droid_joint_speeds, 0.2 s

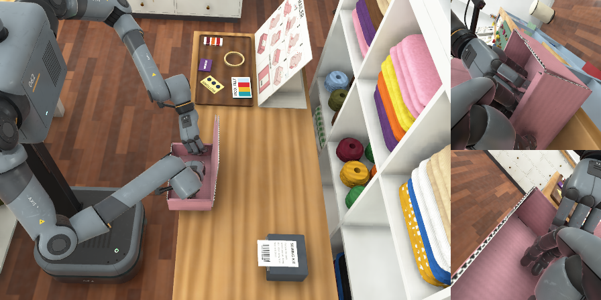R joints 17 33 -36 101 63 -65 -57, 499 -81 840, 15 2 -99, -1 100 2, 57, tips 16 10 123, 27 84 124, 6 83 124, -16 83 121. L joints 29 52 -63 111 49 -28 -35, 509 48 863, 44 -9 -89, -1 99 -10, 4, tips 17 -41 121, 25 -61 123, 6 -62 123, -14 -63 121. Torso joints 746. Base. Camera 552 -705 1991, 4 55 -83, 100 1 5

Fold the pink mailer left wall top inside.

[0.00, 0.00, 0.00, 0.00, 0.00, 0.00, 0.00, 0.43, 0.000, 0.000, 0.000, 0.000, 0.000, 0.000, 0.000, 0.000, 0.000, 0.000, 0.000, 0.000, 0.00, 0.00, 0.00, 0.00, 0.00, 0.00, 0.00, 0.95, -0.010, 0.067, 0.026, 0.000, -0.035, 0.011, 0.000, -0.020, 0.006, 0.000, -0.020, 0.005, 0.000, 0.000, 0.000, 0.00]
